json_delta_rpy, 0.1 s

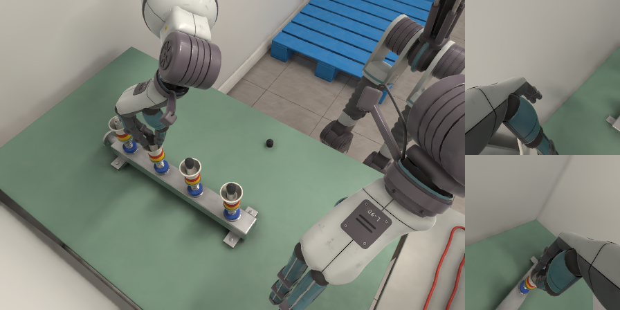R 756 -200 189, 1 2 -100, 52 -85 -1, 9, tips 21 40 153, 34 69 155, 9 69 154. L 730 242 324, 0 0 -100, -100 0 0, 119, tips 21 13 152, 30 -130 154, 6 -130 154. Base. Camera 900 271 794, -35 -43 -83, -77 64 -2

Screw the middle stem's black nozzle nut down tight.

{"right": {"rotation": {"roll": -0.2, "pitch": -0.2, "yaw": -11.2}, "grip": 0.00, "thumb": {"thumb_x": -1.2, "thumb_y": -7.2, "thumb_z": 2.1}, "index": {"index_x": 0.9, "index_y": 4.7, "index_z": 0.9}, "middle": {"middle_x": 0.0, "middle_y": 3.0, "middle_z": 1.0}}}
